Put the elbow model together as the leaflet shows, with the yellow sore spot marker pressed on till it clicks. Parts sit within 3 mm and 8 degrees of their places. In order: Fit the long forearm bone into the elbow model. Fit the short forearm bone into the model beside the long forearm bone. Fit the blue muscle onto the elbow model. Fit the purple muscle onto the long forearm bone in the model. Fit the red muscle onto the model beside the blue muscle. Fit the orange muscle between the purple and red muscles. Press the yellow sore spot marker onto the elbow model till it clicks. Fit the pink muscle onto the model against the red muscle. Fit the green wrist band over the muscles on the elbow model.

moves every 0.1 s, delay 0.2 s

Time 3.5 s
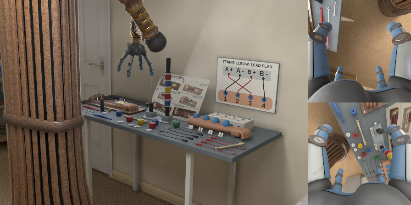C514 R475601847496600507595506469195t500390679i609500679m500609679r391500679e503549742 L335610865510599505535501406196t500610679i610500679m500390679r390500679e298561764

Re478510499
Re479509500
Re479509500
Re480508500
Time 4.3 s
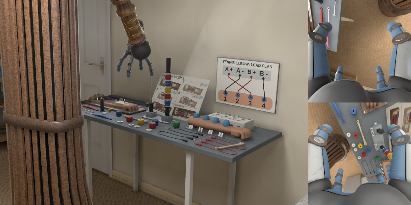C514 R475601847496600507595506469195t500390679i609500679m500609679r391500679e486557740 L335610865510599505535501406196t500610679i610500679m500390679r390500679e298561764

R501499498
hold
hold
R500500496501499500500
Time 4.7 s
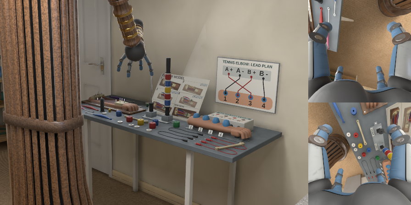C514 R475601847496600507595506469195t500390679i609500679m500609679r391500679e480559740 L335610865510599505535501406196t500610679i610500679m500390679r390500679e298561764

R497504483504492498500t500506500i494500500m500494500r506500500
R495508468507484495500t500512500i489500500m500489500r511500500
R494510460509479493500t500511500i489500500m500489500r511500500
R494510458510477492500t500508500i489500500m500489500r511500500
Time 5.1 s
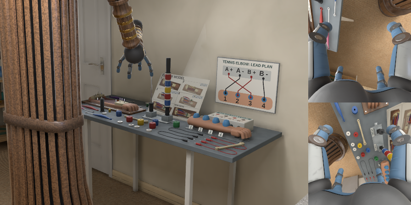C514 R474603840499599513598504482186t500397679i603500679m500603679r397500679e477564731 L335611866510599505535501406196t500610679i610500679m500390679r390500679e298561764

R496509461509477492500t500505500i489500500m500489500r511500500
R499508465508477490500t500505500i489500500m500489500r511500500
R501508468508477489500t500506500i489500500m500489500r511500500
R503507468509476487500t500507500i489500500m500489500r511500500
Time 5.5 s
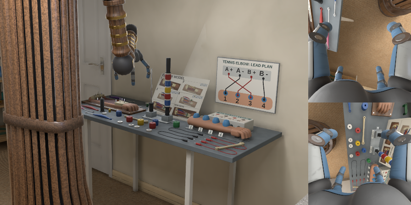C514 R471607824504596527598491517162t500407679i589500679m500589679r411500679e462573706 L335610865510599505535501406196t500610679i610500679m500390679r390500679e298561764

R506507468510474485500t500508500i489500500m500489500r511500500e458502445 L501499499
R510507467510473483500t500508500i489500500m500489500r511500500e465497443
R515508465510471479500t500509500i489500500m500489500r511500500e468493440
R518507465510471476500t500509500i489500500m500489500r511500500e470488441
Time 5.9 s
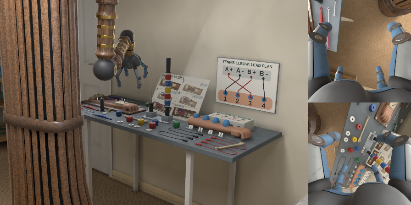C514 R474610811511589544579466550139t500416679i576500679m500575679r425500679e443574682 L335610865510599505535501406196t500610679i610500679m500390679r390500679e298561764

R519506463509471475500t500509500i488500500m500488500r512500500
R520506460509473474500t500509500i488500500m500488500r512500500
R518505462507478477500t500510500i488500500m500488500r512500500
R515504467505484482500t500512500i487500500m500487500r513500500
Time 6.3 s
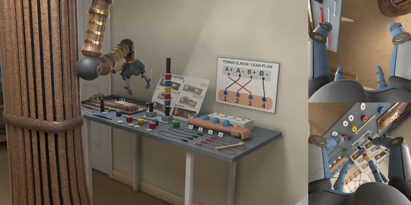C514 R482612795519577561533436570114t500428679i562500679m500562679r439500679e431568655 L335610865510599505535501406196t500610679i610500679m500390679r390500679e298561764

R509502481503492490500t500512500i487500500m500487500r513500500
R503501494t500512500i487500500m500487500r513500500
Rt500513500i487500500m500487500r513500500
R500500500500500500500t500513499i487500499m500487499r513500499
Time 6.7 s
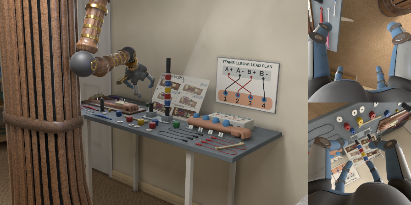C514 R486613787522570568510429570083t500443679i546500679m500546679r454500679e431563643 L335610865510599505535501406196t500610679i610500679m500390679r390500679e298561765

Rt500513499i494500499m500493499r507500499
Rt500513500i494500500m500494500r506500500
Rt500512500r503500500
Rt500503499i492500498m500492498r508500498
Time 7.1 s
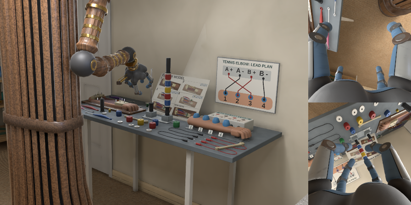C514 R486613787522570568510429570058t500458679i536500679m500535679r465500679e431563643 L335610865510599505535501406196t500610679i610500679m500390679r390500679e298561765

R500500498t500512494i477500490m500478490r522500490
R500500497t500503499i496500498m500496498r504500498
Rt500510497i490500495m500490495r510500495
Rt500496503i513500505m500512505r488500505
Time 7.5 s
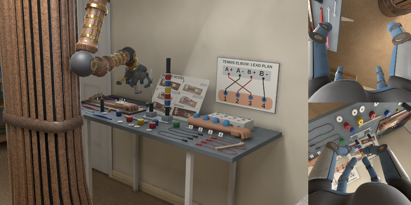C514 R486613786522570568510429570029t500471675i520500674m500520674r480500673e431563642 L335610865510599505535501406196t500610679i610500679m500390679r390500679e298561764

Rt500496503
Rr489500505
R501499499i504500502m500505502 B502501501
B509505502
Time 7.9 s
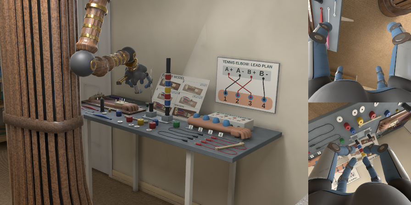C514 R486613786522570568510429570042t500468679i531500678m500530678r470500678e431563642 L335610865510599505535501406196t500610679i610500679m500390679r390500679e298561764

B518512504
B527518507
B536523509
B543527511
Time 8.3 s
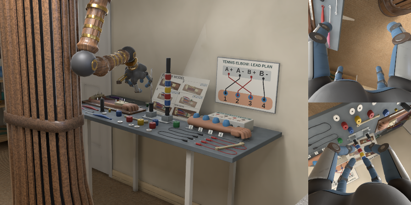C514 R484613795521570568509429570045t500468679i532500679m500532679r468500679e431563651 L333609872510599506536502407196t500610679i610500679m500390679r390500679e296561772

B548531512
B551533514
B553534514
B553534514
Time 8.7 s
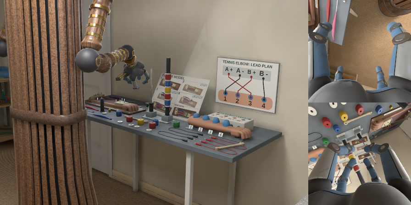C514 R480613820519570569507429570045t500468679i532500679m500532679r468500679e431563670 L326610892510599505539501408196t500610679i610500679m500390679r390500679e294561787

B552534513
B549532513
B544529512
B538525510
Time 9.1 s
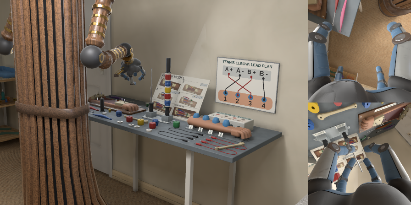C514 R472613856515571569504430571045t500468679i532500679m500532679r468500679e430563707 L315611920510599506543501410196t500610679i610500679m500390679r390500679e287561816

B532520508
R501499496 B523514506
B514509504
hold
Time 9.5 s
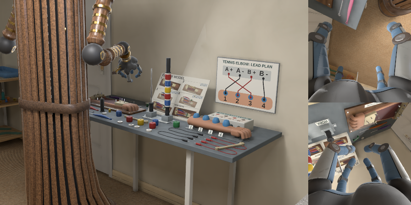C514 R467613875514571569502430571045t500468679i532500679m500532679r468500679e429562724 L308611935510599506546501411196t500610679i610500679m500390679r390500679e283561830

hold
hold
hold
hold
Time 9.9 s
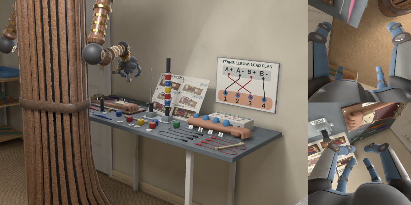C514 R466613875513570570502429571045t500468679i532500679m500532679r468500679e429562726 L307610935510599506546501411196t500610679i610500679m500390679r390500679e282561831

hold
R500502500 L500502500
R501508498e500508499 L501507498e500508499
R501516496e500517499 L501514497e500517500
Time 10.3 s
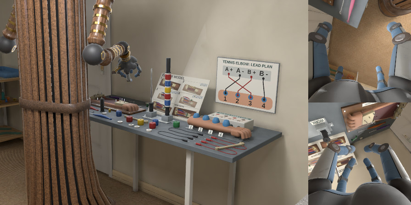C514 R466613876513570570502430571045t500468679i532500679m500532679r468500679e429563727 L307611936510599506546501411196t500610679i610500679m500390679r390500679e282561831

R501522497e500522500 L501520497e500522500
R501525499e500521501 L501525498e501522499
R501523499e500520501 L501523499e501521500
R500521499e500520500 L500519500e500520500
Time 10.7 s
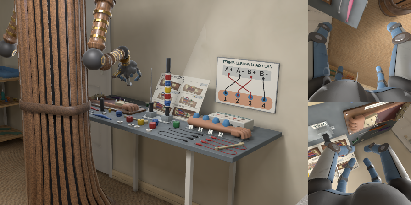C514 R466623876513570570502429571045t500468679i532500679m500532679r468500679e429571726 L307620936510599506546501411196t500610679i610500679m500390679r390500679e283570831

R500519499e500520500 L500518499e500520500
R500518499e500520500 L501518498e500520500
R501518498e500520500 L501517498e500520500
R501517498e500520500 L501516499e499519501
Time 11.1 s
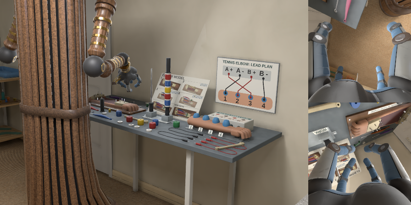C514 R466632876513570570502429571045t500468679i532500679m500532679r468500679e429580726 L307629936510599506546501411196t500610679i610500679m500390679r390500679e283579831

R501511499e500518500 L501511499e498517502
R500504499
hold
hold
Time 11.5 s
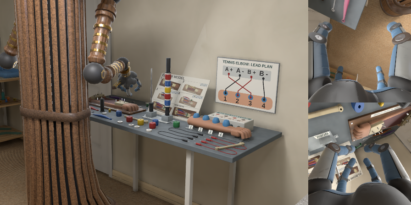C514 R466637876513570570502429571045t500468679i532500679m500532679r468500679e429587726 L307634936510599506546501411196t500610679i610500679m500390679r390500679e282586831

hold
hold
R503503495494491493500
R505507491487482486500 L500499499
R507509489482476483500
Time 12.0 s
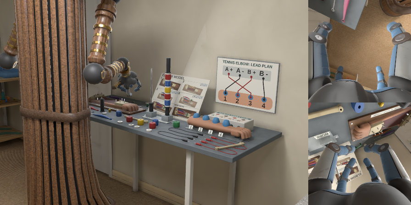C514 R466637875513571569499430572045t500468679i532500679m500532679r468500679e431587727 L307634936510599506546501411196t500610679i610500679m500390679r390500679e282585831

R508509489480473482500
R508510488480470484500
R508511487480468486500
R508512487480467487500
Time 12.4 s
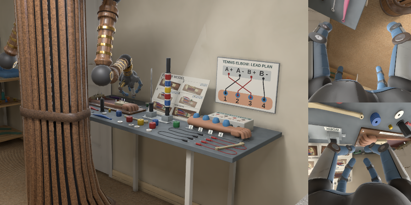C514 R468641871511583554461453579045t500468679i532500679m500532679r468500679e440590731 L307634936510599506546501411196t500610679i610500679m500390679r390500679e282585831

R507513486480466489500
R507512487481465492500
R508512487481465494500
R507514488482465496500
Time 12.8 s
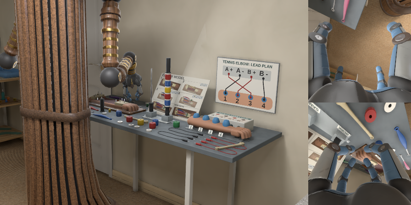C514 R471648864505596528415489552045t500468679i532500679m500532679r468500679e450595744 L307634936510599506546501411196t500610679i610500679m500390679r390500679e282585831

R506515490484467499500
R504519493488476500500
R503521495492485500500
R502514496496493500500
